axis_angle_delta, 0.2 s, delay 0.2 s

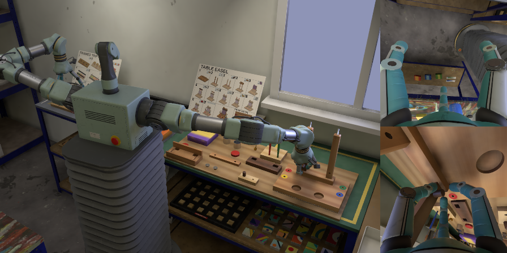R 357 -755 98, 38 -4 -92, -36 91 -19, 29, tips 0 -23 147, 19 11 146, -19 12 147. L 243 459 351, 0 0 -100, 48 -88 0, 142, tips 0 82 147, 71 -41 147, -71 -41 147. Base. Camera -1095 -900 1131, 78 38 -50, 42 -91 -3

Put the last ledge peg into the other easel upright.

right position: -0.5 0.1 2.1; gripper: 3.0; thumb: 0.0 0.0 0.0; index: 0.1 0.1 0.0; middle: 0.0 0.0 0.0
left rotation: -1.00 0.05 0.03 0.1
base: 0.0 0.0 0.0
